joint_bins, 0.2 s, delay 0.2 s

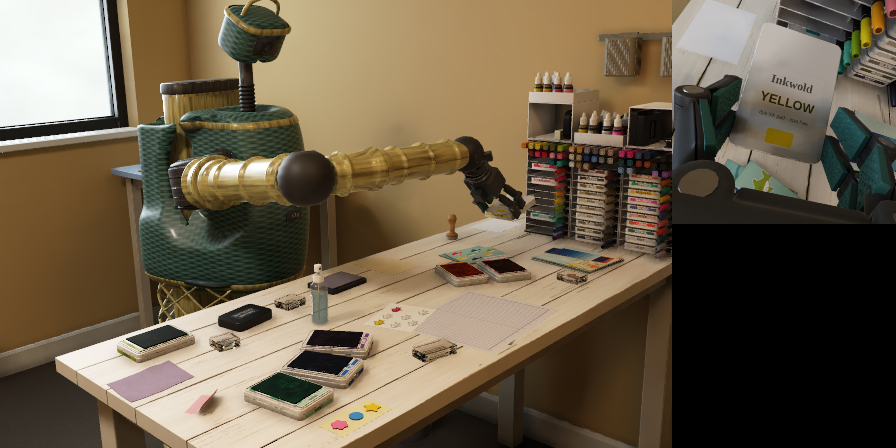R joints 99 20 87 103 -80 -41 -1, 687 269 112, 9 73 -68, 99 -12 -1, 83. Torso joints 412. Base. Camera 1506 -1471 542, -60 76 -24, 79 61 -3

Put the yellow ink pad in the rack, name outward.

127 119 129 119 128 127 128 163 128 128 128 128
